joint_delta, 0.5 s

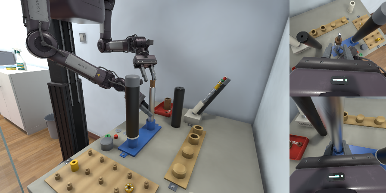R joints 1 12 -57 70 38 -22 31, 463 -58 95, 78 2 -62, 3 -100 0, 29. L joints -9 4 -25 106 -24 -56 3, 446 -37 265, 44 -46 -77, -73 -69 0, 36. Torso joints 929. Base. Camera 617 -699 420, -27 90 -34, 96 29 3

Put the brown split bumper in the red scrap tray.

R500501500500501501500471 L545482473443534509491500 B500500500
